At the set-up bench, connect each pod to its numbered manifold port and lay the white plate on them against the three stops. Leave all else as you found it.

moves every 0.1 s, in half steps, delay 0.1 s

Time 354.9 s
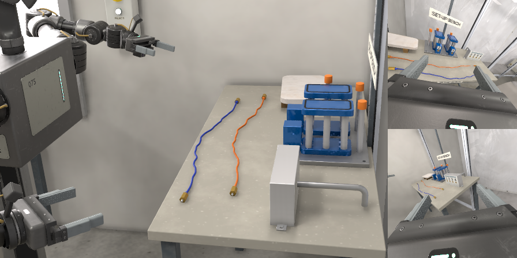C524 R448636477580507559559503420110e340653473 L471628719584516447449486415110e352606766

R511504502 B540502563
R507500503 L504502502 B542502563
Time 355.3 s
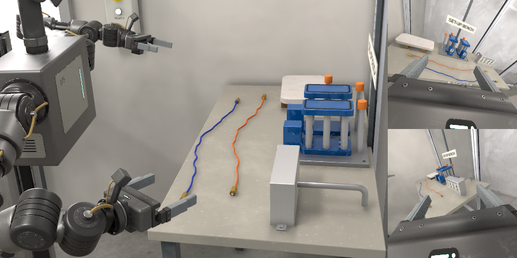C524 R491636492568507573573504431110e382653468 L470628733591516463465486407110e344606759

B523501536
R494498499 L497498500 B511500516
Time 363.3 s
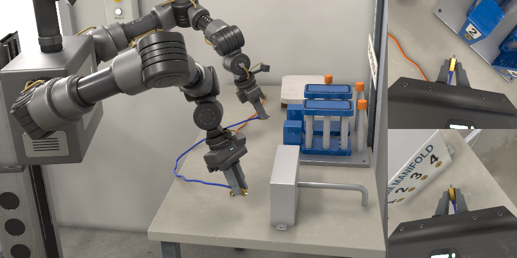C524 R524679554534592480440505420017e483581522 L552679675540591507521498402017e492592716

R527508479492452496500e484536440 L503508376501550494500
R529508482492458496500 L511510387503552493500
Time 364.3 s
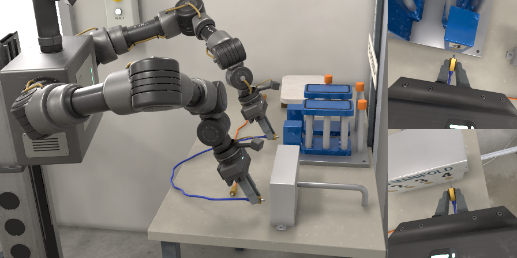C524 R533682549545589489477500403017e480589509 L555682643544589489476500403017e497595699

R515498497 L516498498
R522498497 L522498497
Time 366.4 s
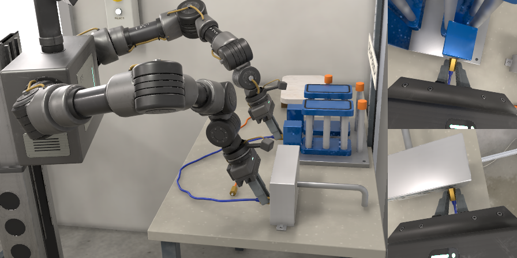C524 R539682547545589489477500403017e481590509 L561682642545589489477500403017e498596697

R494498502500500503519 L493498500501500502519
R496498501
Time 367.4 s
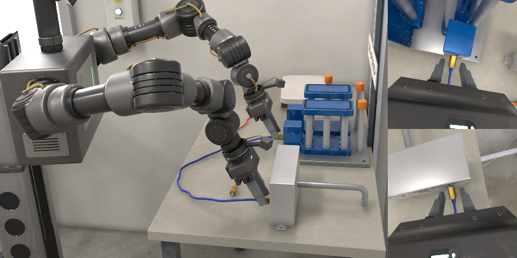C524 R538681548544589489477500403036e480589509 L558679643544589490477500403036e497594698

R467464516507534503500 L470462600496440508500e481464543
R468470528508546504500 L482472623497440507500e480474555
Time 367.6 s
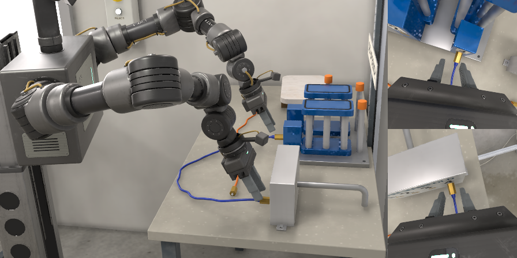C524 R535677548543589488471501404036e479587509 L555675648543590495492498400036e495591701

R471476538509554506500 L492480638499444506500e479486564
R474478546506556505500e521468575 L500484642498450504500e477492565
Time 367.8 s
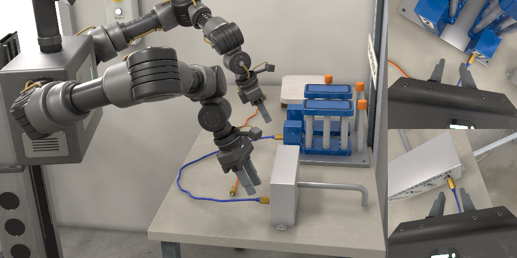C524 R531674551540590485458504409036e480584513 L553672660542591503512497401036e493588706

R474484550506556505500e519460592 L503488640500454503500e476496563
R478486555503556505500e517460601 L507490637500456503500e479500557
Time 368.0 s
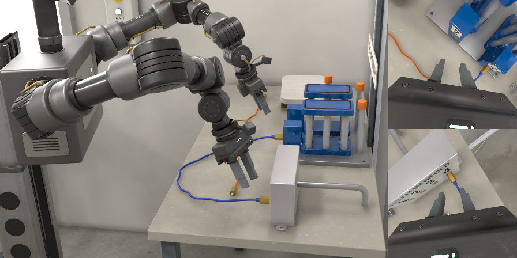C524 R529672555535591480441505419036e482581520 L553670674539591509530497405036e491587713

R480490558503558505500e515464607 L508492636500458503500e480504551
R482494562501558504500e513480606 L509498638501460502500e482506547
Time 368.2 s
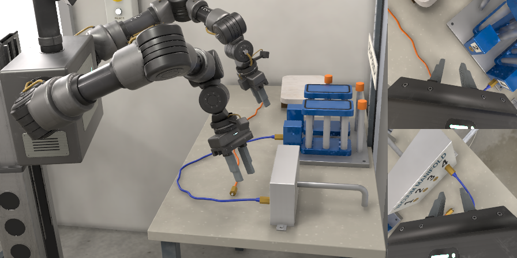C524 R527670560530592476427506432036e484576530 L554669687537592514544497410036e489587719

R484500560501556504500e513492601 L510500635503460500500
R486506559498556504500e509498604 L511502637504460502500
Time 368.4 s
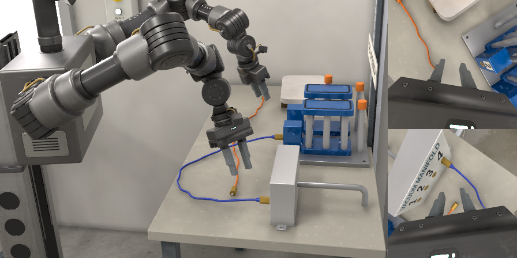C524 R525670566523593471415505448036e486574540 L555669701534592519556497417036e487587724

R486512554495556503500e508506605 L513504633503458500500
R489516550493556505500e505514604 L513510633504456499500
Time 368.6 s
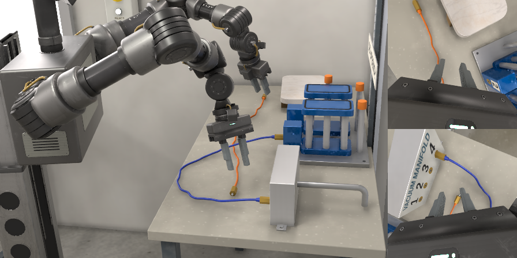C524 R524670572516593467406504466036e487574550 L557669714530592525567498426036e486588727

R491522546492554503500e507528593 L513516633506454498500
R491526539490552503500e506536589 L512522631507450500500
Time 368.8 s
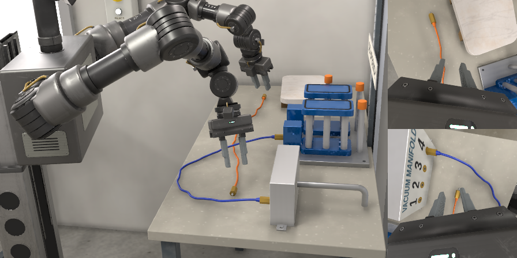C524 R522672577507592462401502484036e488575561 L558670728526592529577498436036e486591729

R491534529490546503500e505540577 L512534621509448499500
R495538521491538501500e505542563 L512544604509448499500
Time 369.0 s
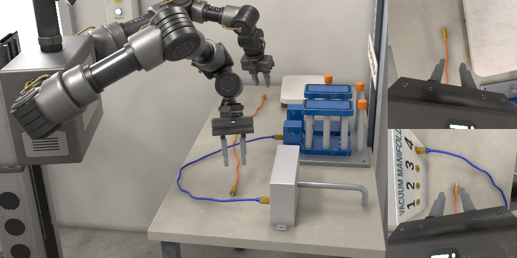C524 R522674582499591459400501503036e488579570 L559672741521591535587500450036e488594728

R496534512496524501500 L508544573508462497500
R499526506497512500500 L506538540506478498500
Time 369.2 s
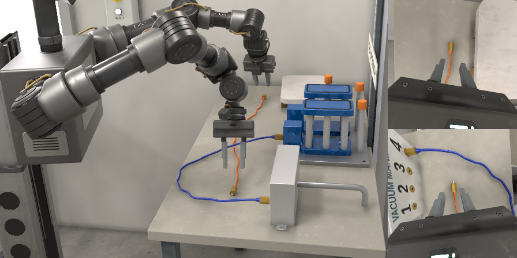C524 R521678584493590456401500517036e489583576 L561676752514590540594500467036e492601723

R498512501 L503522515
R498504501
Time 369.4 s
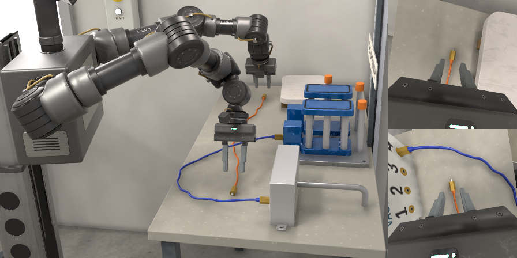C524 R521681585490589456402500522036e490586578 L561680757511590543597500476036e494607719

R498500501500500500500
L500500500502500499500
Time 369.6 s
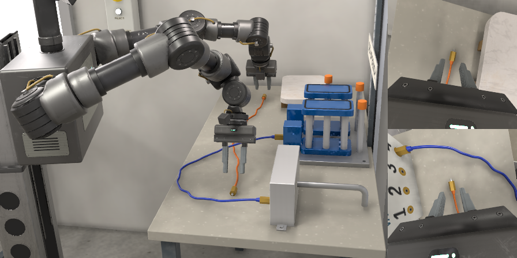C524 R521681585490589456402500522036e490586579 L561681758510589544597500476036e495609717

hold
hold
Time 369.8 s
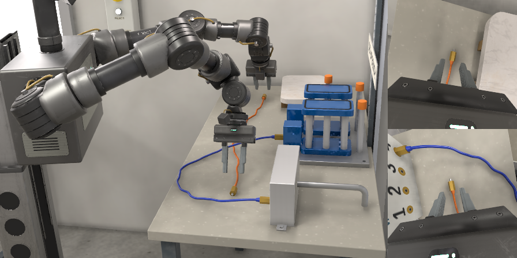C524 R521681585490589456402500522036e490586579 L561681758511589544597500476036e495609717

hold
R499514491 L502514506
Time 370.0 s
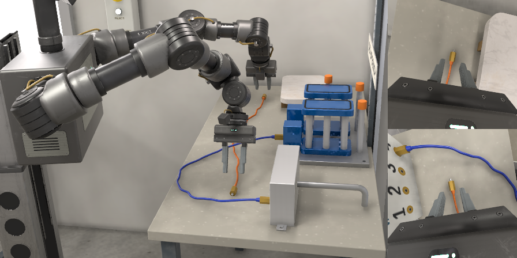C524 R521681585490589456402500522036e490586579 L561681758511589544597500476036e495609718

R497528485 L503530515
R497544478 L503546522
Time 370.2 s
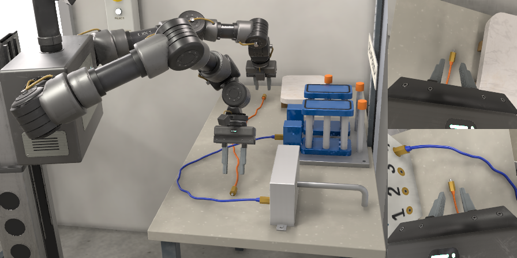C524 R520683584490589456402500522036e490587579 L561683759511589544597500476036e495610717

R495548476 L506548523500498500500
R495542479 L505540521
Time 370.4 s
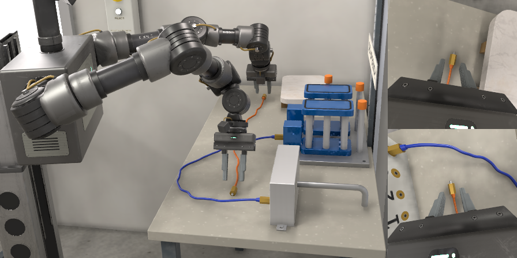C524 R520687582490589455402500522036e491589577 L562687761510589544597500477036e496614716

R497528485 L506526513
R499512491 L503510508
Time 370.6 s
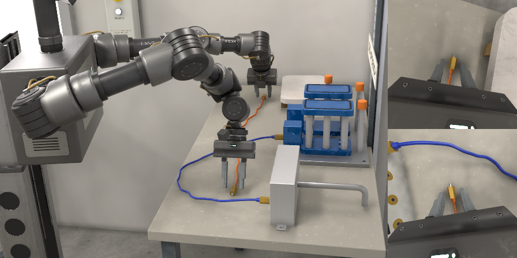C524 R520692580490589456403500522036e493592575 L563691763510589544597500477036e497622712

L500504503
hold
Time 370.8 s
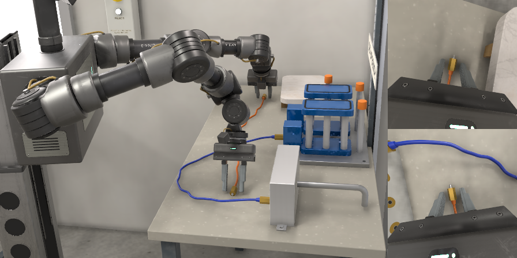C524 R520693579490589456402500522036e493593574 L563692763510589544597500477036e497624711

R500500500500502500464 L500500500500500500464
L500500500
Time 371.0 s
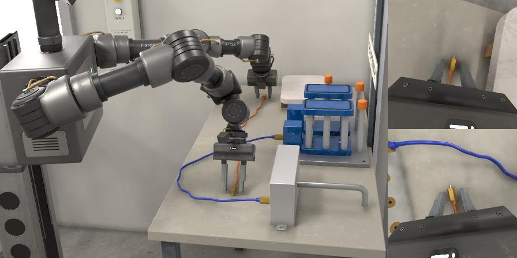C524 R520692580490589456402500522036e493593574 L563692763510589544597500477036e497624711

hold
hold
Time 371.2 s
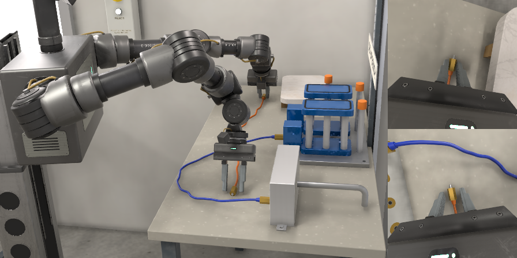C524 R520693579490589456403500523036e493593574 L563692763510589544597500477017e497624711

hold
hold
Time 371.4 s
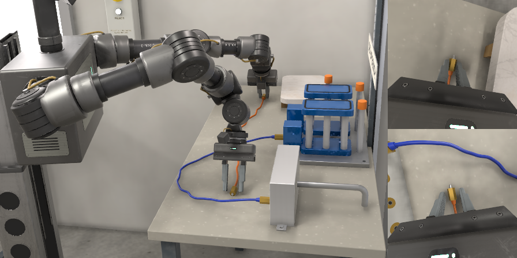C524 R520693579490589456403500523026e493593574 L563692763510589544597500477017e497624711

hold
hold
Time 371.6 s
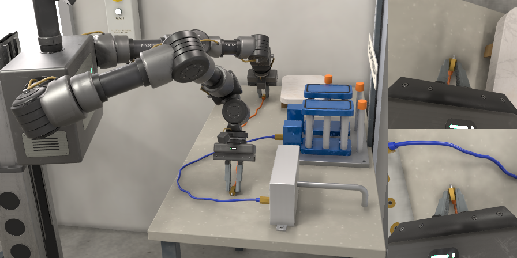C524 R520693579490589456403500523017e493593574 L563692763510589544597500477017e497624711

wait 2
R502492499503492500500 L501492494497510500500e497484517
R504484499504484499500 L500484490496520501500e487464544
